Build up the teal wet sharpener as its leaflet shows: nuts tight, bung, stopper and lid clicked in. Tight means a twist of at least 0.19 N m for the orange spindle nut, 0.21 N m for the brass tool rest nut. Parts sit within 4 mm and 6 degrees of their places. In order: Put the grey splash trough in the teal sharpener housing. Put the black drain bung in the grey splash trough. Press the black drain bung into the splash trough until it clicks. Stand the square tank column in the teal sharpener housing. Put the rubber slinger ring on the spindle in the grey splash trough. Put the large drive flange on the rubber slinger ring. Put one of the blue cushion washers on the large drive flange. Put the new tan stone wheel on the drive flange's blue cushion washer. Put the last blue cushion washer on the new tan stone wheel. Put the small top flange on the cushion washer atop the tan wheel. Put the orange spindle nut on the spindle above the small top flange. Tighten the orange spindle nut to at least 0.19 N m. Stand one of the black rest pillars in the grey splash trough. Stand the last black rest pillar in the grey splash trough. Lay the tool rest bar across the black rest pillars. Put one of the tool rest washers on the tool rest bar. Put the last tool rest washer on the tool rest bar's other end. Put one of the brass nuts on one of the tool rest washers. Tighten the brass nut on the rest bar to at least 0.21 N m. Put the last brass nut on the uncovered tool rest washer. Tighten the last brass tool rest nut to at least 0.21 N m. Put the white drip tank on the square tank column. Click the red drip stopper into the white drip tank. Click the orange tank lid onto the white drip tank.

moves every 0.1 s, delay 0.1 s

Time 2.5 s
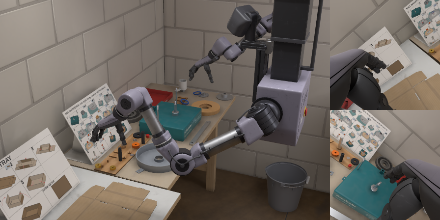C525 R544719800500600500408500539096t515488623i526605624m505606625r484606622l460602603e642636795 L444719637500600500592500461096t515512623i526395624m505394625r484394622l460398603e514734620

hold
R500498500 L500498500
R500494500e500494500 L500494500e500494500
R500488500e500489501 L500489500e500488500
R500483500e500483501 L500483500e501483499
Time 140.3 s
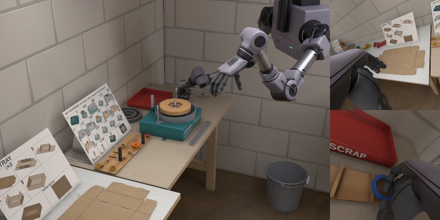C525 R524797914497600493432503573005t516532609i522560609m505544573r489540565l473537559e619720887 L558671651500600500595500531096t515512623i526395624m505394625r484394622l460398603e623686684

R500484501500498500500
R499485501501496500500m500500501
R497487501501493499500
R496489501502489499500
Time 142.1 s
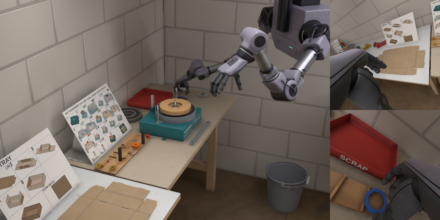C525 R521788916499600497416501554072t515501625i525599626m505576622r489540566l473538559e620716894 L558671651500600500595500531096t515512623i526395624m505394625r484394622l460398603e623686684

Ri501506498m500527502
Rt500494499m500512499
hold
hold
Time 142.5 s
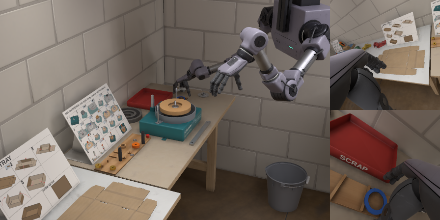C525 R521788915499600497416501554096t515488623i526602625m505605625r489540566l473538559e620716894 L558671651500600500595500531096t515512623i526395624m505394625r484394622l460398603e623686684

R499497501501497500500t500503501i500501500m500498500
R498495502501493500500t500507502i500497500m500494500
R496493502502491500500t500510501i499494500m500491500
R496492502502491500500t500510500i499491500m500489500
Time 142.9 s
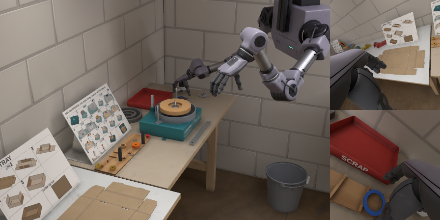C525 R520786916500600498412500547090t515494625i525599626m505600625r489540566l473538559e620714896 L558671651500600500595500531096t515512623i526395624m505394625r484394622l460398603e623686684

R497493501501492500500t500510500i499490500m500489500
R498496501501494500500t500504501i500498500m500497500
R499498501t500518500i499491500m500491499r500501498l500500498
Rt500503500i500499500m500498500r500501500l500500501
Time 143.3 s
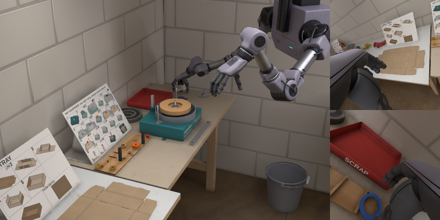C525 R519784917500600500408500539064t515509625i524588626m505589625r489540565l473538558e620713898 L558671651500600500595500531096t515512623i526395624m505394625r484394622l460398603e623686684

Rt500500499i500497499m500497500r500500501l500500501
Rl500500501
R500502500
R500508500
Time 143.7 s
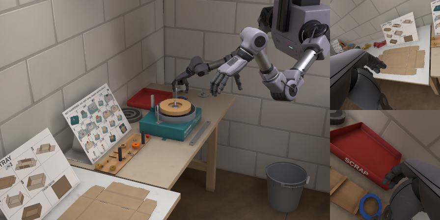C525 R519784917500600500408500539068t515505624i524588625m505588625r489540566l473538560e620713898 L558671651500600500595500531096t515512623i526395624m505394625r484394622l460398603e623686684

R500515500
R500519499
R499519500
R500518500
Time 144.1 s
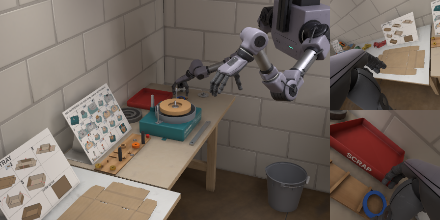C525 R519791917500600500408500539068t515505624i524588625m505588625r489540566l473538559e618716893 L558671651500600500595500531096t515512623i526395624m505394625r484394622l460398603e623686684

R500514500
R500511500
R499507500
hold
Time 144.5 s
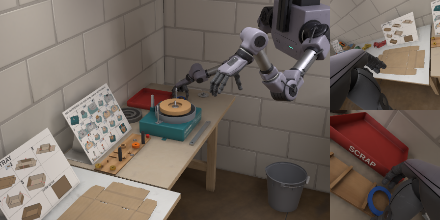C525 R519796917500600500408500539068t515505624i524588625m505588625r489540566l473538559e615717890 L558671651500600500595500531096t515512623i526395624m505394625r484394622l460398603e623686684

hold
hold
Rt500504500i500495500m500497500
Rt500506500i499494500m500495500
Ri499494500m500495500
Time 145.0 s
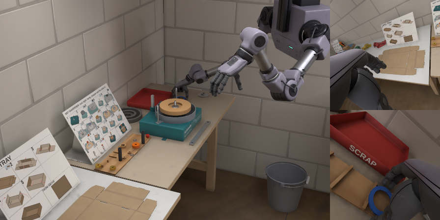C525 R519796917500600500408500539062t515508624i524584625m505586625r489540566l473538559e615717889 L558671651500600500595500531096t515512623i526395624m505394625r484394622l460398603e623686684

Rt500505500i500496500m500495500
Rt500501500i500499500m500499500
Rt500503500i500498500m500499500r500500498l500500499
Rm500498500r500500499l500500501
Rm500498500l500500499
R500498500r500500499
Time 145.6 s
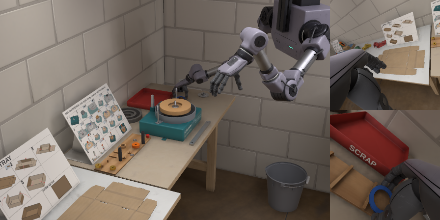C525 R519796917500600500408500539054t515512624i524580625m505581625r489540565l473537560e615717889 L558671651500600500595500531096t515512623i526395624m505394625r484394622l460398603e623686684

R500494500t500503500i500498500m500499500r500501498l500500498
R500490500
R501489501m500499500l500501498
R500485498500499500500i500498500r500500499
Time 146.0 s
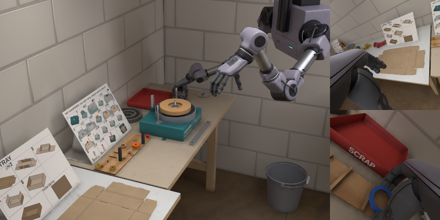C525 R519793917500600500408500539052t515513624i523580625m505580625r489541563l473538558e617716892 L558671651500600500595500531096t515512623i526395624m505394625r484394622l460398603e623686684

R498477493500497499500m500499500
R496470485500496499500
R493464476500495500500t500503500i500498500m500499500
R492462468500495500500
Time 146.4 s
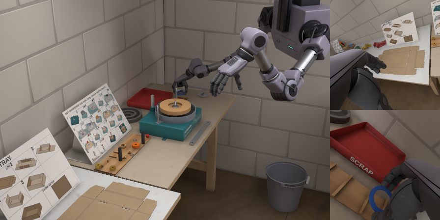C525 R518781911500600501406500535051t515513624i523579625m505580625r489541563l473538556e620714897 L558671651500600500595500531096t515512623i526395624m505394625r484394622l460398603e623685684

R492461463500495499500t500502500
R492463461500495499500t500501500
R492465461500495500500i500499500r500500501l500499501
R492465459499495500500
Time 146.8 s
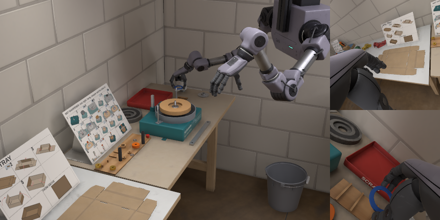C525 R515767897500600501404500529050t515514625i523578625m505579625r489541563l473538556e620714897 L558671651500600500595500531096t515512623i526395624m505394625r484394622l460398603e623686684

R493467458499495500500
R494469456499495500500l500500501
R495472454499495500500r500500501
R495477452499495500500
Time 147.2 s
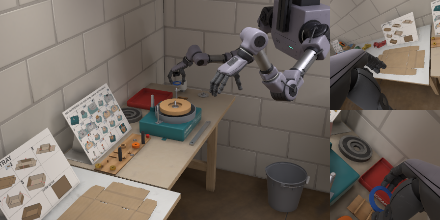C525 R513753879500600500402499522050t515514625i523579625m505579625r489541564l473538558e616719887 L558671651500600500595500531096t515512623i526395624m505394625r484394622l460398603e623686684

R495483451500494500500
R495488448500494499500
R496493448500495499500
R496497448499495500500
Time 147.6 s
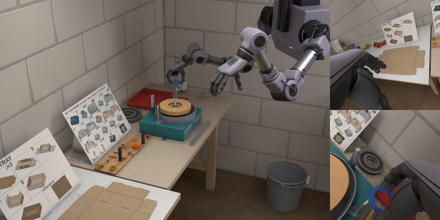C525 R511746854500600500401500513050t515514625i523579625m505579625r489541564l473538558e611725865 L558671651500600500595500531096t515512623i526395624m505394625r484394622l460398603e623686684

R497501447499494500500
R497505447500494500500
R497509449500494500500t500500499
R498515457500494500500
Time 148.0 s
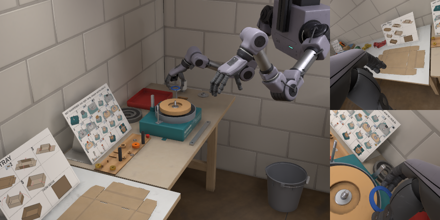C525 R510747834500600500400500505050t515514625i523579625m505579625r489541564l473538558e610727842 L558671651500600500595500531096t515512623i526395624m505394625r484394622l460398603e623686684

R499521472500494500500
R500524485501496500500t500501500
R500523494
R500520499
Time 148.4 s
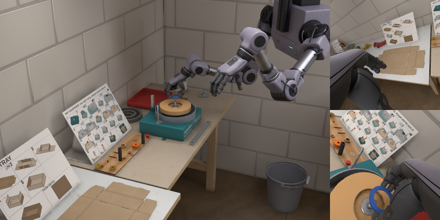C525 R509756823500600501400500498051t515513624i523578625m505579625r489541564l473538558e612727836 L558671651500600500595500531096t515512623i526395624m505394625r484394622l460398603e623686684

R500517501499500500500
R500512501
hold
R500501500l500500501
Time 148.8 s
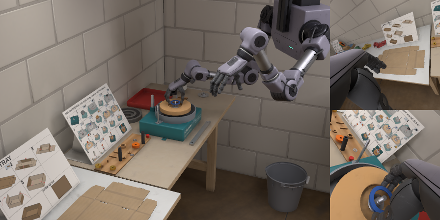C525 R509762824500600500400500498052t515513624i523579625m505579625r489541564l473538558e612727837 L558671651500600500595500531096t515512623i526395624m505394625r484394622l460398603e623686684

R500500500i500499500
hold
R500500500501500501500
R500501500
R500501499501500502500t501503500l500500499
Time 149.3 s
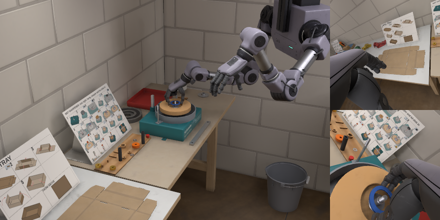C525 R509762824499600501400499498053t515512624i523579625m505580625r489541564l473538559e613727836 L558671651500600500595500531096t515512623i526395624m505394625r484394622l460398603e623686684

R500501499501500502500t501504500r500500499
R501502500501500502500i500498500
R501503500m500498500l500500499
R500503500500500501500r500500499
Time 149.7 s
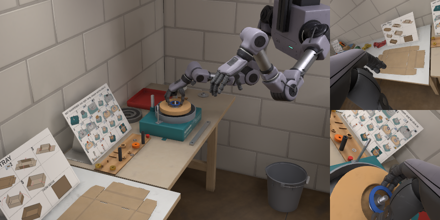C525 R509763824497600502400497498053t515512624i523580625m505580625r489541564l473538558e614728836 L558671651500600500595500531096t515512623i526395624m505394625r484394622l460398603e623686684

Rl500500499
R500501500
hold
R500500500
